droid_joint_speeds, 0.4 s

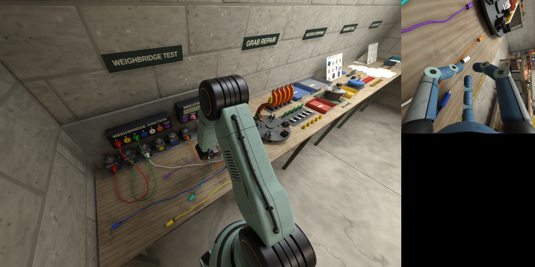R joints 9 40 124 89 -54 47, 378 -271 923, 0 -82 -57, -87 -27 40, 22, tips 0 -19 146, 16 9 146, -16 9 146. Torso joints 310. Base. Camera 40 167 1567, 62 -38 -69, -52 -85 0

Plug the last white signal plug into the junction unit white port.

[0.10, 0.20, -0.14, 0.03, 0.02, 0.07, 0.85, 0.000, 0.000, 0.000, 0.000, 0.000, 0.000, 0.000, 0.000, 0.000, 0.000, 0.000, 0.000, 0.000]
